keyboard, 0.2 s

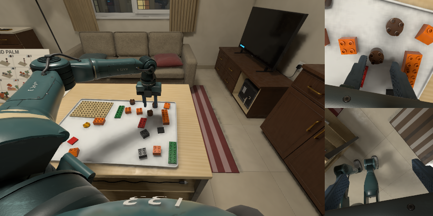R 425 219 83, 0 100 0, 86 0 -51, 110. L -61 425 513, 0 100 0, 100 0 -7, 41. Base. Head 31 41. Camera 493, 0 66 75, 100 0 0

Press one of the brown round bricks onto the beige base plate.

-
